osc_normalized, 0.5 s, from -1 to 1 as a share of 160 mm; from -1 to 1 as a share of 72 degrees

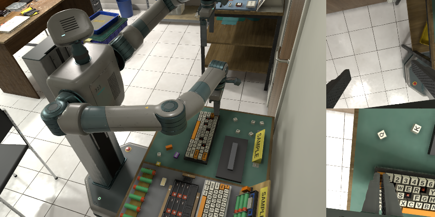R 571 194 51, 0 0 -100, 4 -100 0, 5. L 443 506 268, 0 0 -100, 0 -100 0, 128. Base. Camera 768 -665 972, -35 62 -70, 92 38 -13

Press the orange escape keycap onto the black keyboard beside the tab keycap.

[-0.004, 0.000, -0.135, 0.000, 0.000, 0.000, 0.88, -0.005, -0.002, 0.004, 0.000, 0.000, 0.000, -1.00, 0.000, 0.000, 0.000]
